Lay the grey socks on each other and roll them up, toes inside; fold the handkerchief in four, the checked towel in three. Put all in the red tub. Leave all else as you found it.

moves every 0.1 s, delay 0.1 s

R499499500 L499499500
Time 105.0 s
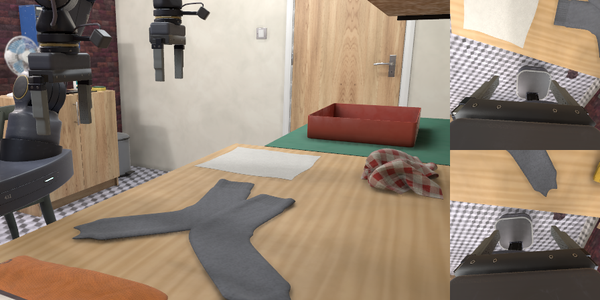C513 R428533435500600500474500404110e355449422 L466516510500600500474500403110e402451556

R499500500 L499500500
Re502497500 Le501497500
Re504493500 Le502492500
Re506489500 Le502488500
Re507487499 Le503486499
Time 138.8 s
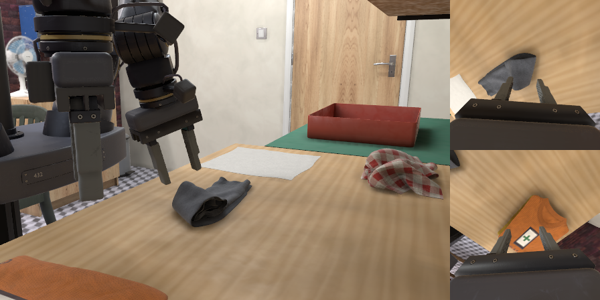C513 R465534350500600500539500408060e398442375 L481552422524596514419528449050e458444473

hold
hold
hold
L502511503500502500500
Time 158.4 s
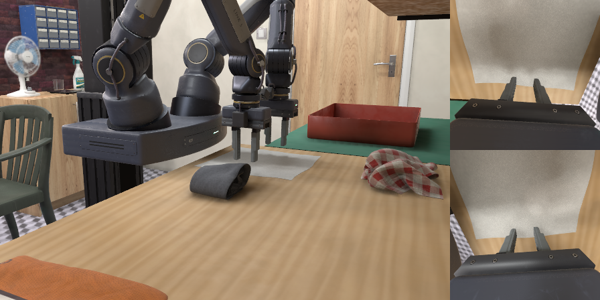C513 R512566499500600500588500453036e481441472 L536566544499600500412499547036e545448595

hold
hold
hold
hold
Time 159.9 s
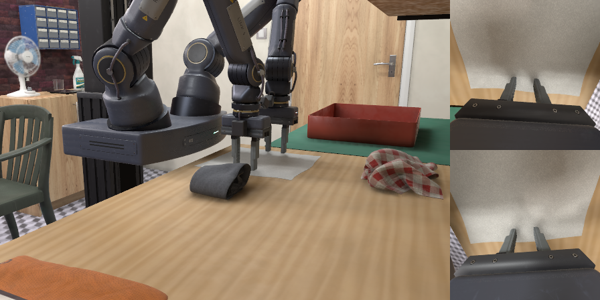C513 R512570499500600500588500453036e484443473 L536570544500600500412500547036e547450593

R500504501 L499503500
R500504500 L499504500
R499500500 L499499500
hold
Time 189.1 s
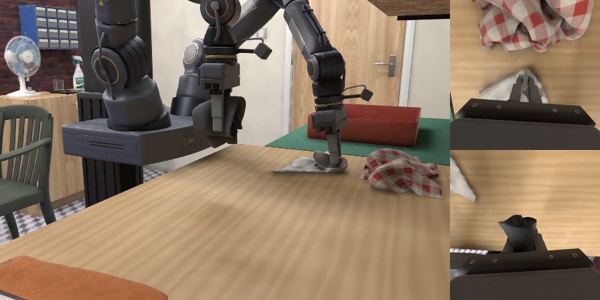C513 R498538460500600501469501405028e440427472 L569566499515599492452500412020e540455559

L498499501
hold
L499497501
L496486503e499493508
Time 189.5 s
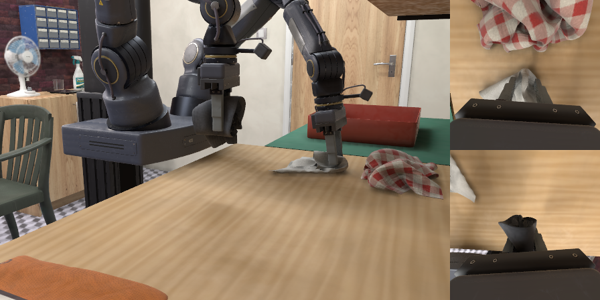C513 R498538460500600501469501405028e440427472 L568565499515598492452500412040e540455559

L491474505500500500503
L484468509500500501500
L477468512501500503509
L470469516502500504500
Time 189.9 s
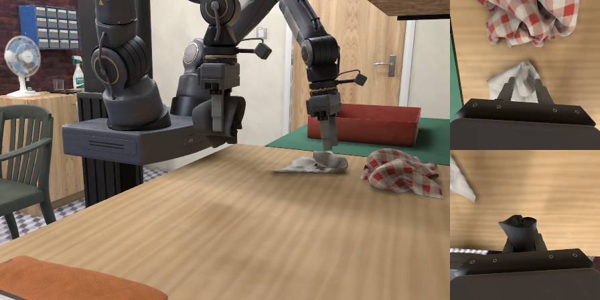C513 R498538460500600501469501405028e440427472 L564555501515599492452500413049e537449563

L464470520503500505505
L462470521503500506500
L460469521504500507506
L460470521504500507500
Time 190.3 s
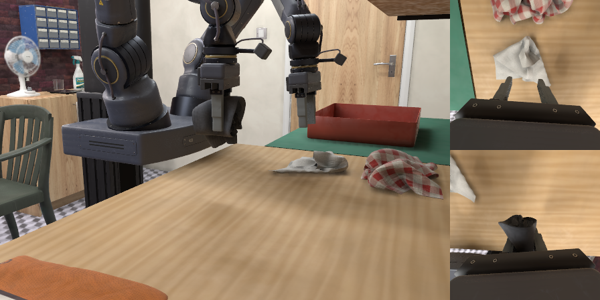C513 R498538460500600501469501405028e440427472 L549543509507600496452500413060e531440572

L463472520503500506500
L477482513502500504500
L491493505
L499500501
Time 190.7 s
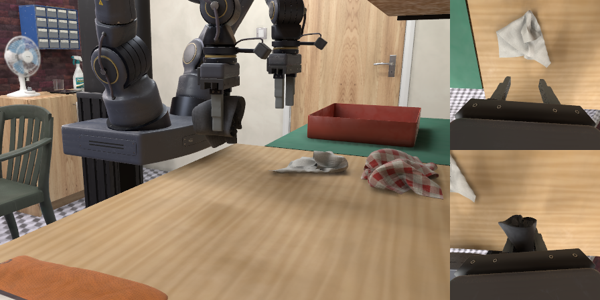C513 R497538460500600500469501405028e441427472 L537533516501600500451500413060e525433581

hold
hold
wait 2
L499499502
hold
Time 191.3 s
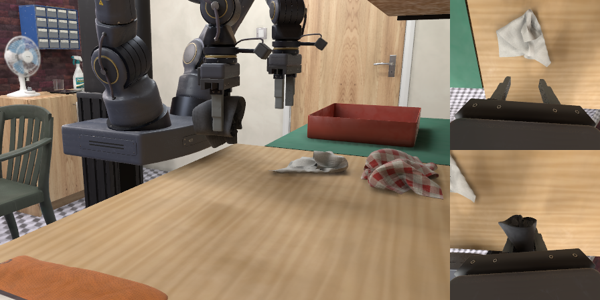C513 R498538460500600501469501405028e440427472 L537534515500600500451500413060e525433581

hold
hold
B500501500
B500507504
B500518511
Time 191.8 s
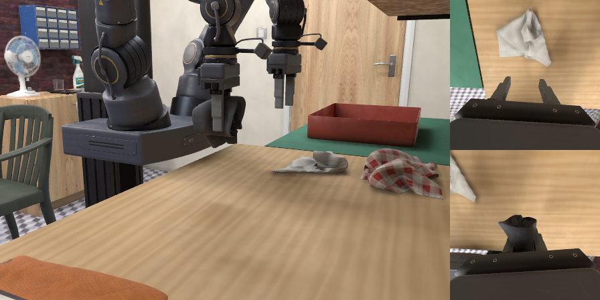C513 R498538460500600501469501405028e441427472 L537534516500600500451500413060e525433581

B499531519
B499544526
B499554532
B498560536
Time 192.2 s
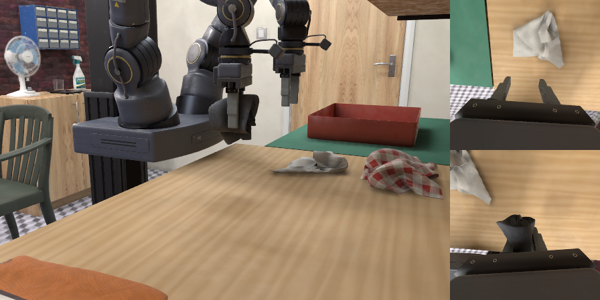C513 R507538473500600501474501404028e450427483 L544534531501600500456500410060e528433596

B497564538
B497566539
B498565539
L500500501 B498559535
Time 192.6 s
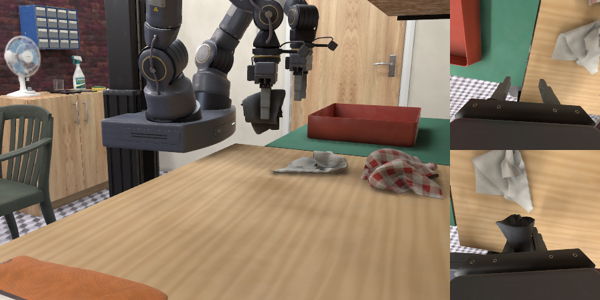C513 R526538504500600501484501401028e468427508 L557533566500600500466500406060e534433629

B499552531
B499541525
B499530518
B499517510
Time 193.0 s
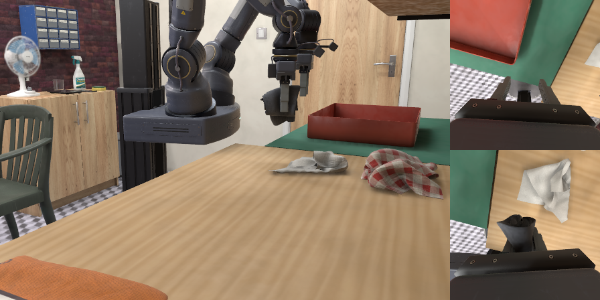C513 R540538533500600500493500400028e482427530 L565534597500600500475500403060e536433656

hold
hold
hold
hold
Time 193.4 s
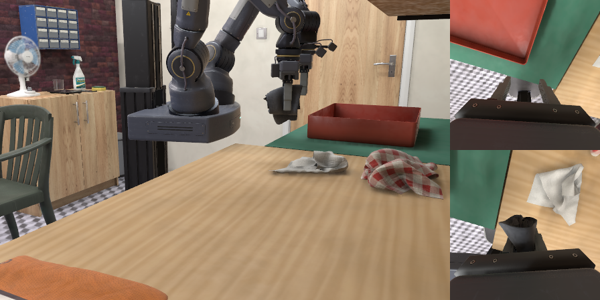C513 R542538538500600500495500400028e484427535 L566534602500600500476500403060e536433662

hold
hold
hold
R513500510499487495500 L500499508
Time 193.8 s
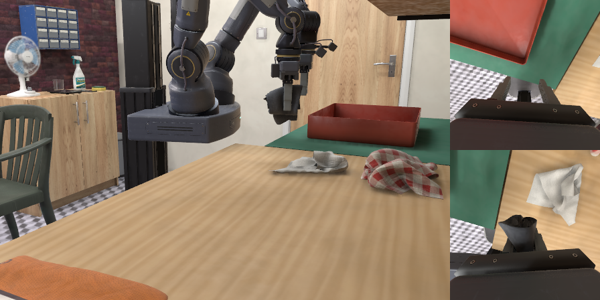C513 R542538538500600501495501400028e484427535 L566534602500600500476500403060e536433662

R527500519498473490500 L500499515
R535499525497466488500 L500500520
R536499525496466488500 L500500520
R538500527495466487500 L501499521
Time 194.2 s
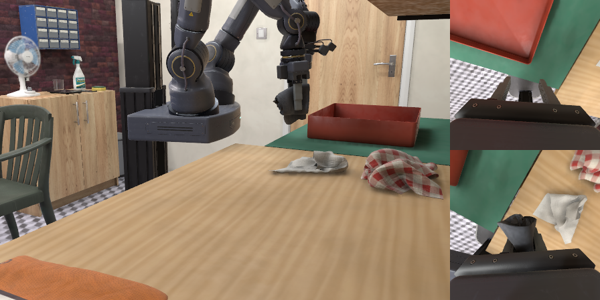C513 R551538543511599500525497403028e487428535 L566534607500600500476500403060e535432665

R538500527494468487500 L501499521
R540499528492468488500 L500499522
R543499530491468488500 L500500523
R545500532490469487500 L501500524
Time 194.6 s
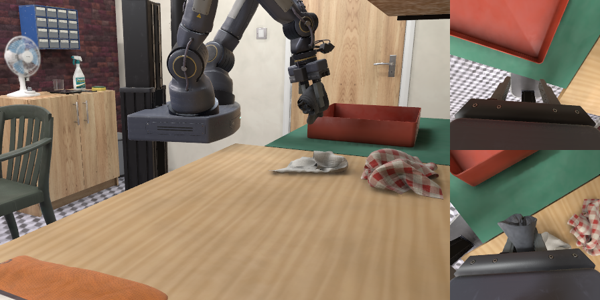C513 R568538554528596500565481427028e497430536 L567534616500600500476500403060e532431671

R548500534490469487500 L501500526
R549499534489472488500 L501499526
R549499534489474489500 L501499526
R549499533489477489500 L501499526
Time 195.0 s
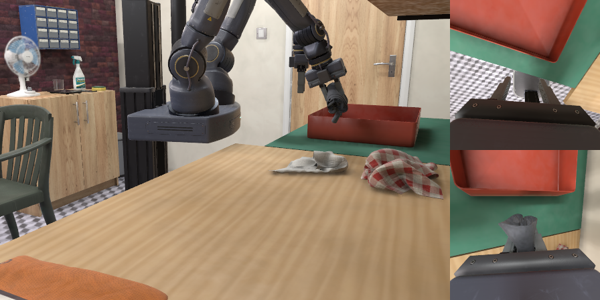C513 R589539568544590502585459465028e511434541 L568534626500600500476500403060e528430677

R549500533490480490500 L500499526
R548500533491484492500 L500500526
R546499532494489494500 L501500525
R545499530496493496500 L501499524
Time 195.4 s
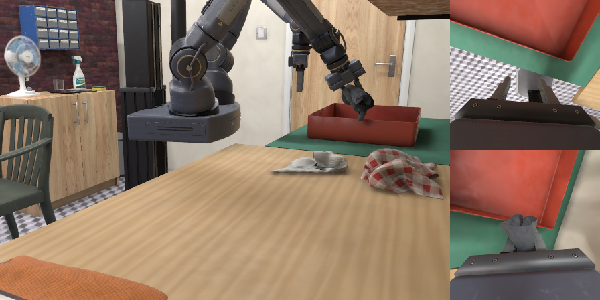C513 R610539582554584503584446498028e524441550 L569534637500600500476500403060e524429682

R543502528 L500499522
R534513522500499499500 L500499518
R524526516500500499500 L500499513
R513537508 L499499506
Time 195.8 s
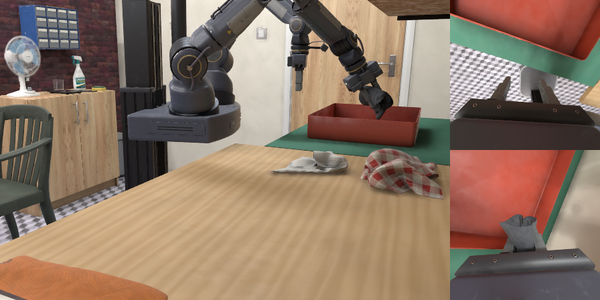C513 R627541593556582504582443506028e537452556 L569534646500600500476500403060e520428686

R506541503
R507535499 L499500500
R512525500
R516521500
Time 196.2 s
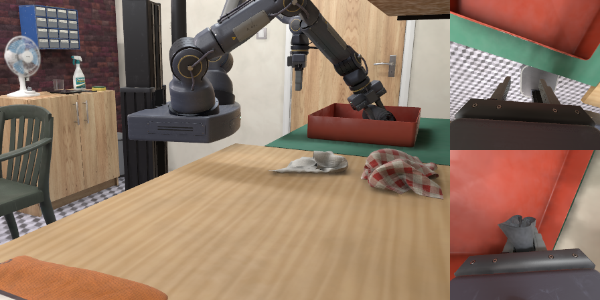C513 R632557596557582504582443506028e544461563 L569534648500600500476500403060e519428687

R516518501500500500514
R512509500
R507500500500500499528
R504495500
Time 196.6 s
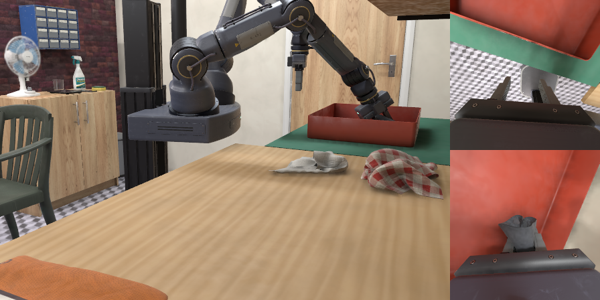C513 R639565596557582504582443506028e549471564 L570534648500600500476500403060e519428687

R503496500
R502497500
hold
hold
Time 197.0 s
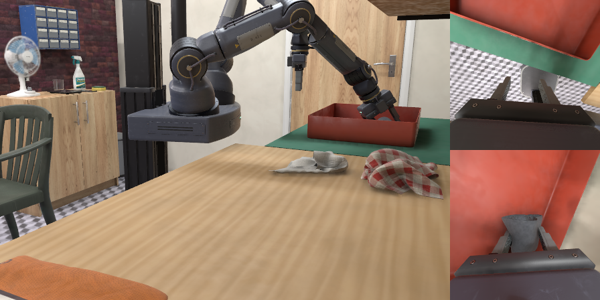C513 R641563596557582504582443506056e549471563 L569534648500600500476500403060e519428687

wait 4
L499499499
R499499499
L499499498
L499499499
R499499499
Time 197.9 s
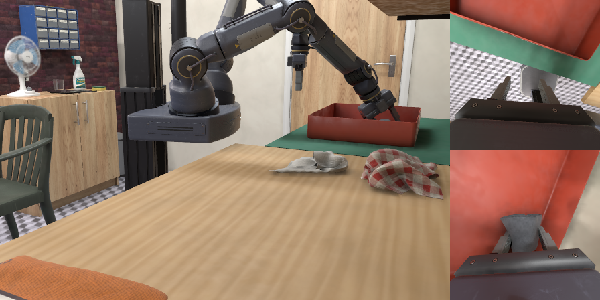C513 R641563596557582504582443506056e549471563 L570534648500600500476500403060e520428686

hold
hold
R490487499
R482474498
R478467498
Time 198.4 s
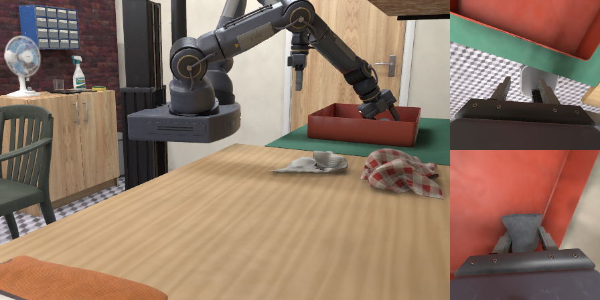C513 R640562596557582504582443506056e549469563 L570534648500600500476500403060e519428686

R476469498
R471469497
R467469497e476469488
R476478498e483480490
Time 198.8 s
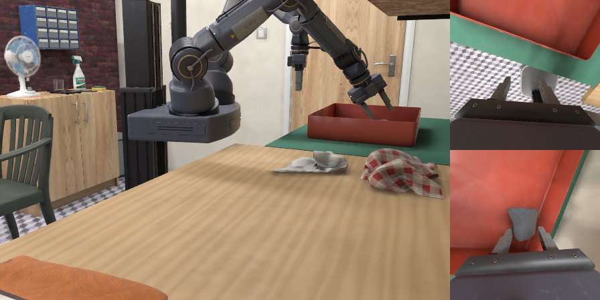C513 R630549595558582504581442506056e540455561 L570534648500600500476500403060e520428686

R489492498e494493495
R498500500e501500499
Re501501500
hold
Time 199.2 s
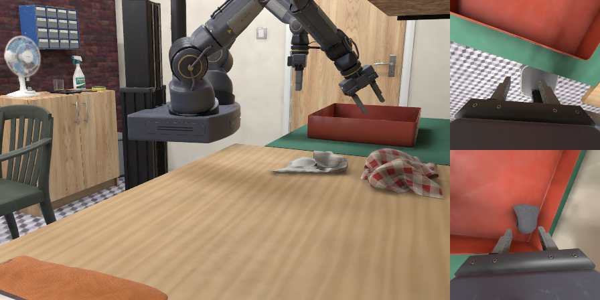C513 R624543594557582504582443506056e536450558 L570534648500600500476500403060e520428686

hold
hold
hold
B497497495
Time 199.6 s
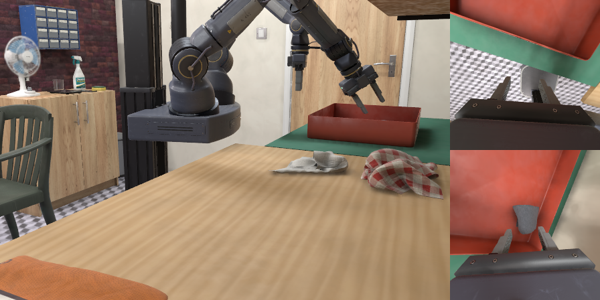C513 R624543595557582504582443506056e536450559 L570534648500600500476500403060e520428686

B491490481
B482480462
B474472447
R498499497501500500500 B469468438
